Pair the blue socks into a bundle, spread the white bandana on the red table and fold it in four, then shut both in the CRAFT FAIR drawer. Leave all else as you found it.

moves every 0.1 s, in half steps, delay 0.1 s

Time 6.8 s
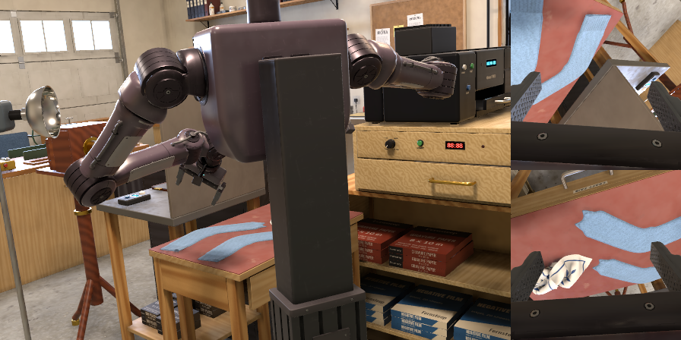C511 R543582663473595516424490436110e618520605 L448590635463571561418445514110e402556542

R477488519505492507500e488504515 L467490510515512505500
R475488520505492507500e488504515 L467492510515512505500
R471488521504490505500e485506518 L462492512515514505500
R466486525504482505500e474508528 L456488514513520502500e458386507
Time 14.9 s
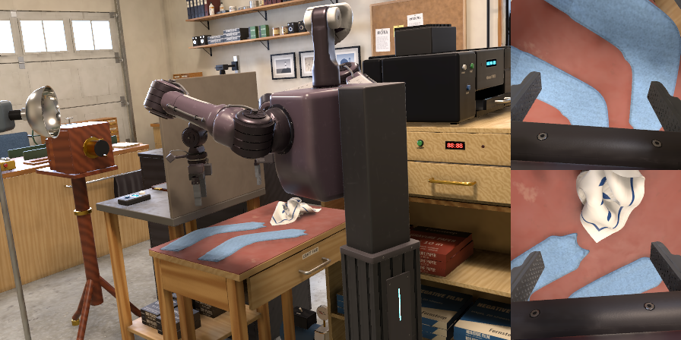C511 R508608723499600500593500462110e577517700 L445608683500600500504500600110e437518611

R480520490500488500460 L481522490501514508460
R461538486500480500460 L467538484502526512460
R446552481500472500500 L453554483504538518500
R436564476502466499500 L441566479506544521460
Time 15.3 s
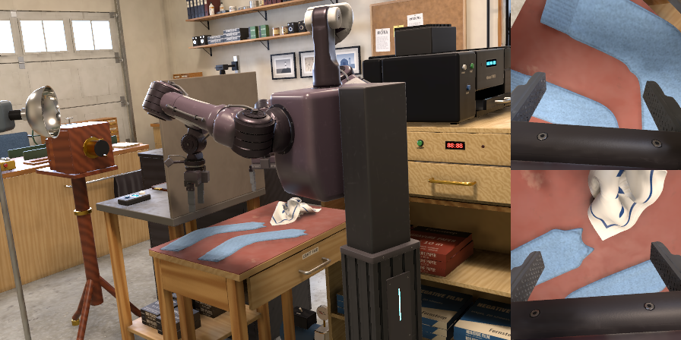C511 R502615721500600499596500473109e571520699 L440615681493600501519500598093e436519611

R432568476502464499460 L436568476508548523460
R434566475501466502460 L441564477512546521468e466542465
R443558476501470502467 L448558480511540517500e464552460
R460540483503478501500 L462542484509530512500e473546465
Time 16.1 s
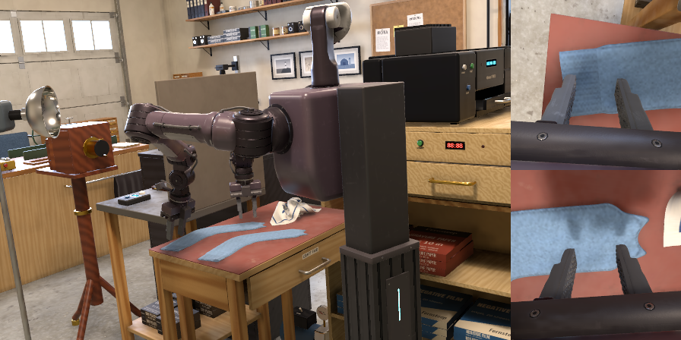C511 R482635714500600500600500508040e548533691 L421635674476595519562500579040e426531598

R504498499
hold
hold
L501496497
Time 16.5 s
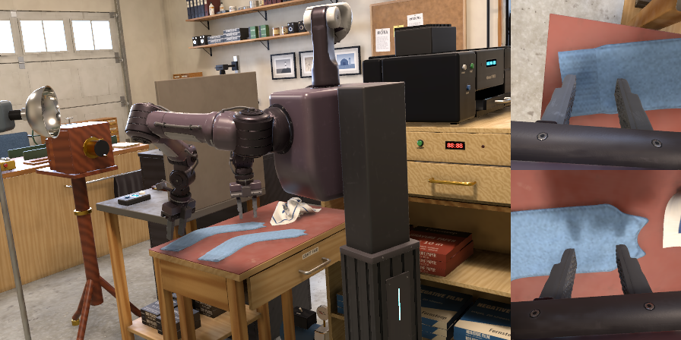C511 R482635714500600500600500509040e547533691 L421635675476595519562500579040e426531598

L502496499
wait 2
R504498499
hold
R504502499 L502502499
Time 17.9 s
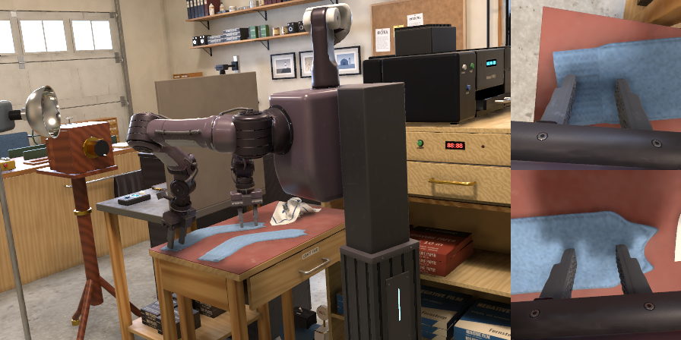C511 R482643714500600500600500509040e546539691 L421642675476595519562500579040e426538598

hold
R504502499500500500490 L502500499500500500490
R504502499500500500490 L502500499500500500490
R504502499500500500490 L502500499500500500490
hold
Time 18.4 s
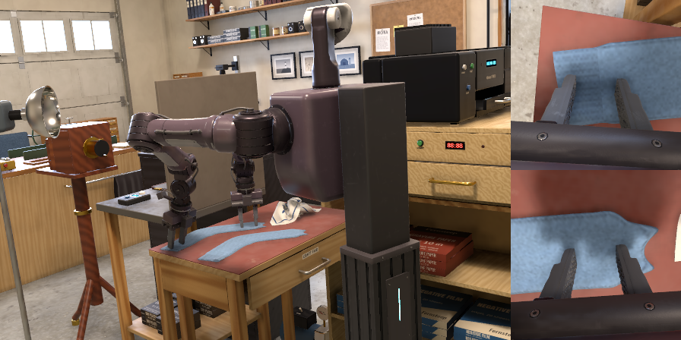C511 R482643715500600500600500509038e546540691 L421643675476595519562500579040e426538598

R504502499500500500490 L502500499500500500490
R504502499500500500490 L502500499500500500490
R506502498500500500490 L502500499500500500490
R506502498500500500490 L502500499500500500490
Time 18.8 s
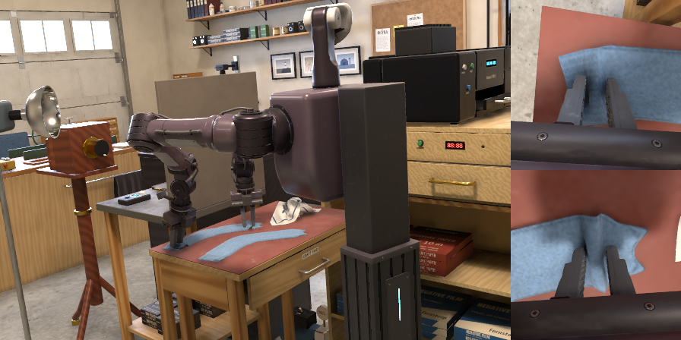C511 R482643715500600500600500509014e546540691 L421642675476595519562500579020e426538598

R504502499500500500494 L502500499500500500490
R504502499500500500494 L501500497500500500495
L501500497500500500495
hold
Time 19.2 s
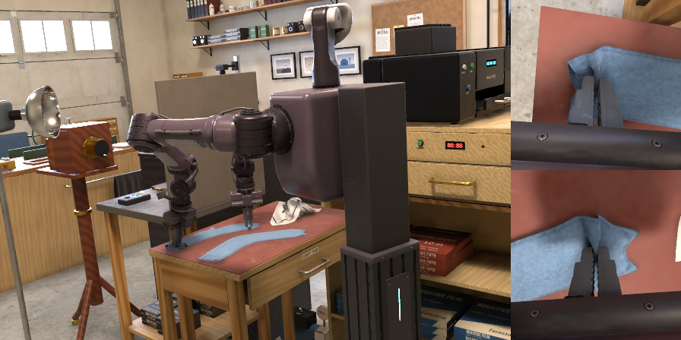C511 R482643714500600500600500509004e546540691 L421642675476595519562499578004e426538598

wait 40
R509484495 L504482494
R514464491 L511462490
R525444480 L525444480
R540436464 L539436467
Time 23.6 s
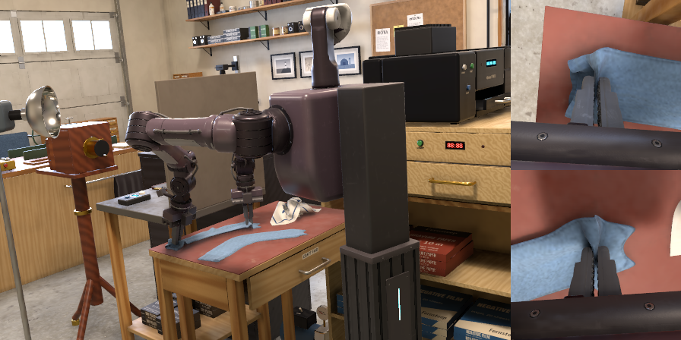C511 R483640714500600500600500509004e548537692 L422639674477595519562499578004e425536597

R558452447 L558452449
R570478434 L573476438
R574494429 L579494431e496492484
R574504429497502499500 L577502432
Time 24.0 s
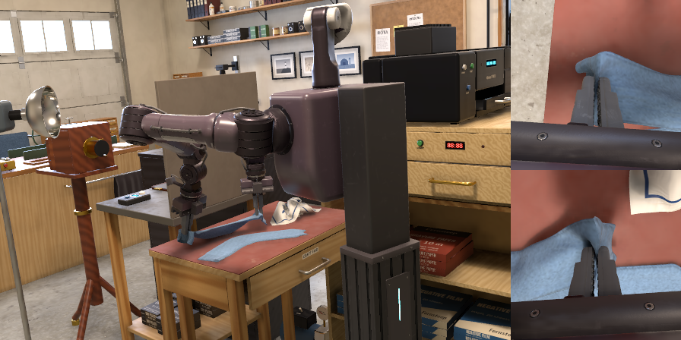C511 R494630703499600501600501509004e562529699 L434629664476595520562499578004e423532589

R569514433e545502513 L574514435
R563524439e533506509 L567524444
R548532455 L548534457
R530538472 L532538471
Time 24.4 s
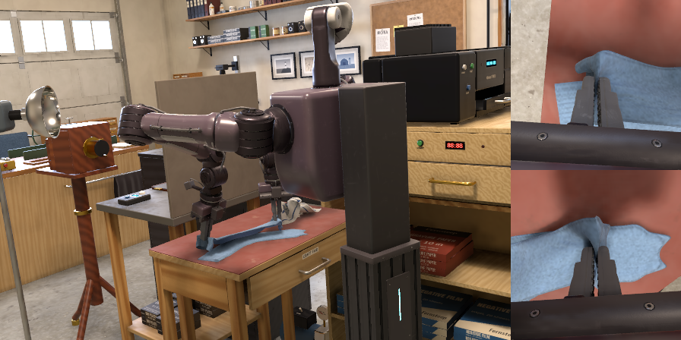C511 R509633689500600500600500508004e574528702 L450632650476595519562499579004e423532588

R514532486 L516532486
R504522494500500500532 L507522495500500500532
L501510497
R502502499 L501502497
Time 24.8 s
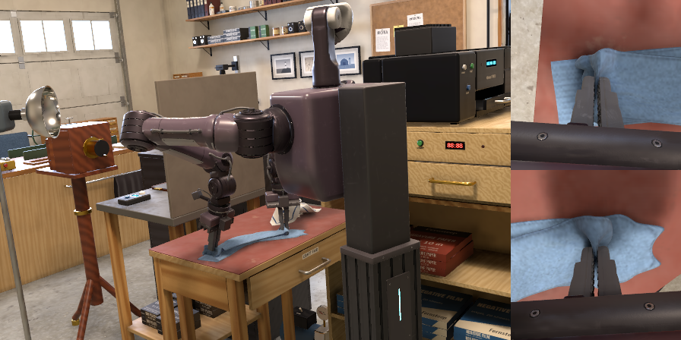C511 R513640685500600500600500508004e575532703 L455639647476595519562500579004e423536590

hold
hold
hold
hold
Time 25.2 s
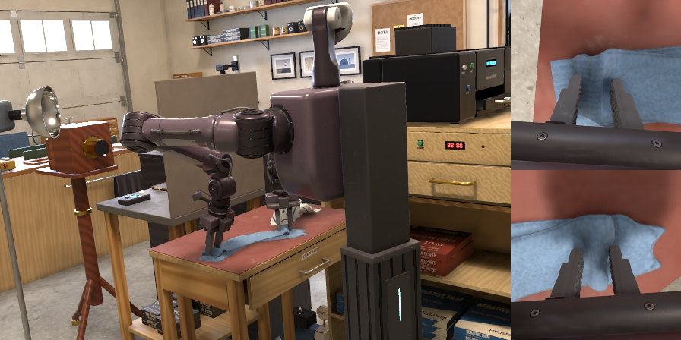C511 R513640685500600500600500508033e574533703 L455639646476595519562500579036e423536590

L502498499
R501496497 L502496499
R503486497 L502486499
R504474499500506500500 L502474499
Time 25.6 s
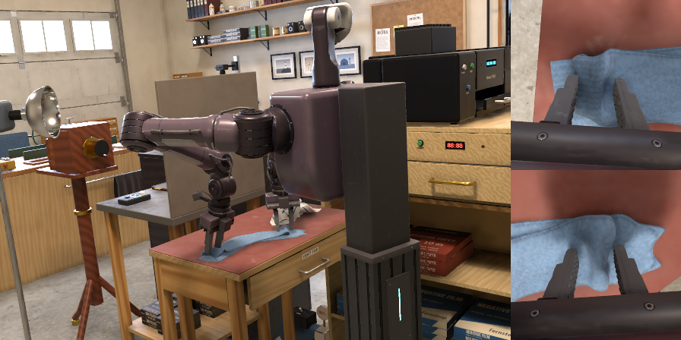C511 R513640685500600500600500508036e574533703 L455639646476595519562500579036e423536590

R508466499500524500500 L497462497
R514464497500544500500 L492454496
R521474499500572500500 L487462494
R525490499500596500500e525510504 L483472495
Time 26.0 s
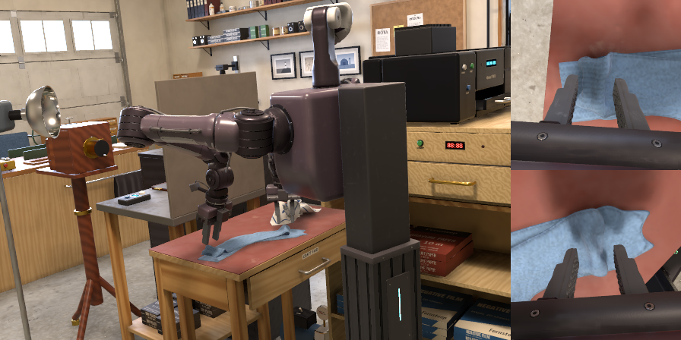C511 R515633685500600500599500483036e578530703 L453631646476595519562499579036e422533587

R529498498500608500500 L482478496
R529498498500610500500 L481480494
R529500498500606500500 L482480492
R527500499500600500500e526514501 L483482493
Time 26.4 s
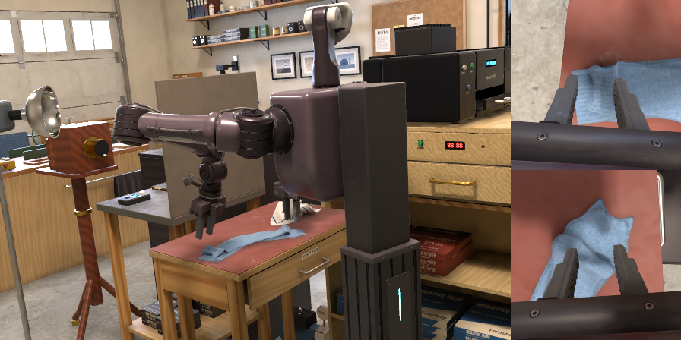C511 R521632685500600500555500417036e585534704 L449626645476595519562500579036e421530581

R520500497500576500500 L486488497
R512498498500548500500 L490490497
R506498500500522500500
R504500499500506500500
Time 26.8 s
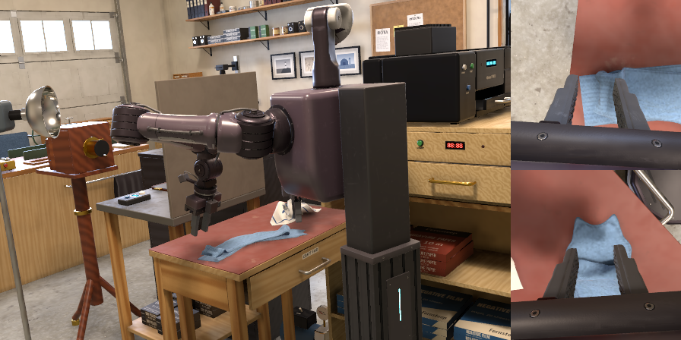C511 R525632685500600500509500400036e590536705 L446623644476595519562500579036e421530577

hold
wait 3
R500500500
hold
hold
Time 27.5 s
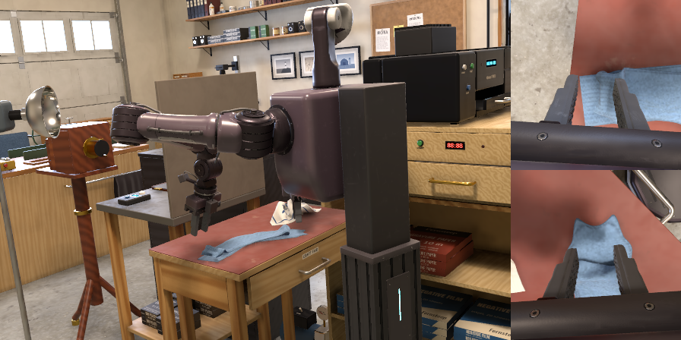C511 R525632685500600500508500400036e590537705 L446624644476595519562500579036e421530577

hold
R501504497
R501512497
R499524498
R499532498
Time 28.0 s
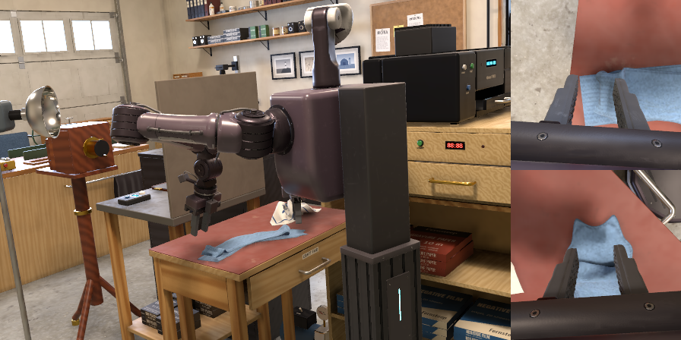C511 R525634685500600500508500400036e590537705 L446624644476595519562500579036e421530577

R499536496
R501536496
R501528497
R501516497
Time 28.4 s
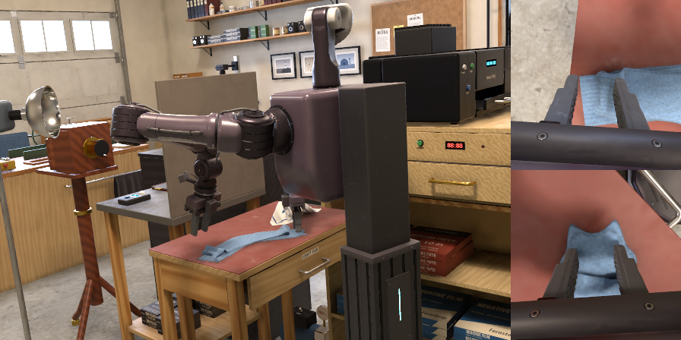C511 R524642684500600500508500400036e588542705 L446624644476595519562500579036e421530577

hold
R502504499500500500490
R502504499500500500490
R501504497500500500490
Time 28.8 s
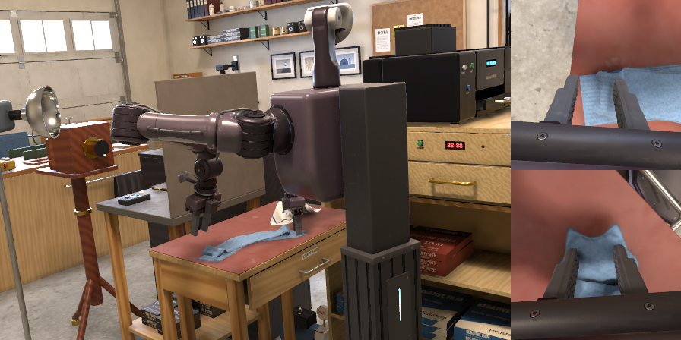C511 R524643684500600500508500400036e588543705 L446624644476595519562500579036e421530577

hold
R502504499500500500490
R502504499500500500490
R502504499500500500490
hold
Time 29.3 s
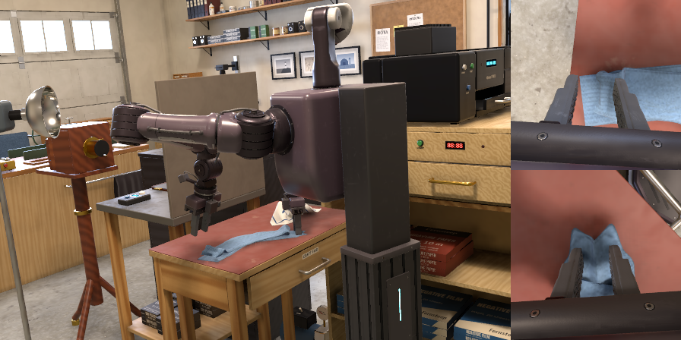C511 R524643684500600500508500400026e588543705 L446624644476595519562500579036e421530577

R502504499500500500490
R502504499500502500492
R502504499500502500492
R502504499500500500492
